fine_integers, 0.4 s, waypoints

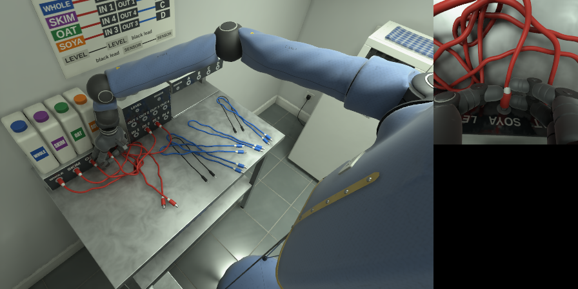R 877 107 32, 14 7 -99, 2 100 7, 7, tips 0 -15 158, 15 14 160, -15 16 161. Base. Camera 244 391 898, 31 -55 -77, -80 -59 10
87742,10742,3235,422,29979,1078,690,0,-1461,15785,1517,1366,15952,-1517,1591,16078,0,0,0

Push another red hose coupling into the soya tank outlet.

84336,11092,5503,-554,30034,1171,0,0,-226,15072,1517,320,15438,-1517,298,15409,23,-1,-1
